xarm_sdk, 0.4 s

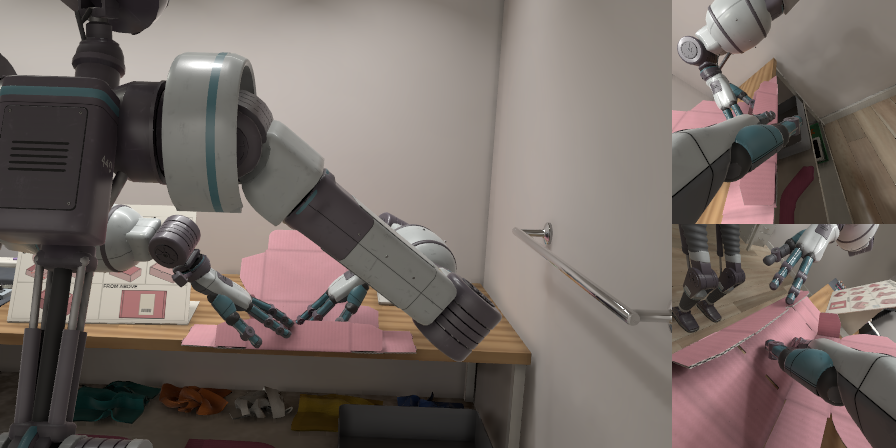R 604 -407 805, 23 -10 -97, -13 98 -14, 56, tips 89 108 107, 46 178 119, 8 192 124. L 419 -141 824, 14 10 -98, -34 94 5, 61, tips 89 -108 107, 47 -181 115, 3 -198 113. Base. Camera -931 -379 1329, 98 1 -17, 2 -100 3
right.set_servo_cartesian([603.8, -407.0, 804.7, -172.0, 12.1, -170.5])
right.set_gripper_position(404)
right.move_thumb(88.6, 107.7, 106.8)
right.move_index(45.8, 177.7, 118.6)
right.move_middle(8.4, 191.5, 123.9)
left.set_servo_cartesian([419.4, -140.6, 824.5, 177.4, 9.6, -160.5])
left.set_gripper_position(436)
left.move_thumb(88.7, -107.8, 106.9)
left.move_index(47.3, -180.7, 114.7)
left.move_middle(3.0, -198.0, 113.4)
base.move(0.0, 0.0, 0.0)

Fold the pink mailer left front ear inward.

right.set_servo_cartesian([603.8, -412.0, 792.9, -166.4, 12.0, -169.1])
right.set_gripper_position(388)
right.move_thumb(89.1, 107.8, 107.3)
right.move_index(49.4, 173.9, 120.8)
right.move_middle(12.5, 192.7, 121.2)
left.set_servo_cartesian([375.6, -74.3, 834.4, 175.0, 10.2, -164.3])
left.set_gripper_position(415)
left.move_thumb(89.2, -108.5, 106.8)
left.move_index(47.7, -180.3, 114.1)
left.move_middle(-0.7, -192.0, 121.9)
base.move(-0.2, -0.1, 0.0)
